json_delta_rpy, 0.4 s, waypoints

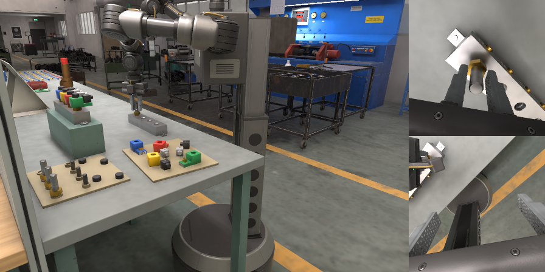R 334 -194 1162, 0 0 -100, 0 -100 0, 110. L 417 -46 925, 0 0 -100, -90 43 0, 26. Base. Camera 269 1306 1253, -12 -94 -33, -99 13 0

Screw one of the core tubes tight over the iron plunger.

{"right": {"position": {"x": 0.7, "y": 0.5, "z": 1.1}}, "left": {"position": {"x": 0.6, "y": 0.1, "z": 0.7}, "rotation": {"roll": 0.1, "pitch": 0.0, "yaw": 19.9}, "grip": 0.00}}
